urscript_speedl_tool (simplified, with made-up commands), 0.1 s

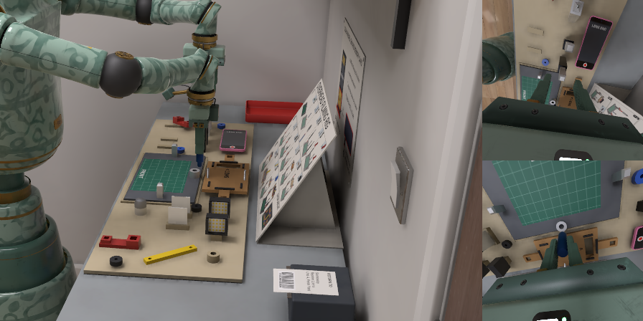R -78 637 1572, 0 100 0, 4 0 100, 18. L -81 544 1774, 0 100 0, 100 0 -5, 44. Base. Camera 741, 2 39 92, 100 -4 0

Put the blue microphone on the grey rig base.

right: speedl(in_tool([0.000, 0.000, 0.000, 0.00, 0.00, 0.00]), a=5)
right: rq_move(254)
left: speedl(in_tool([0.000, 0.000, 0.000, 0.00, 0.00, 0.00]), a=5)
left: rq_move(153)
set_base([0.000, 0.000, 0.00])
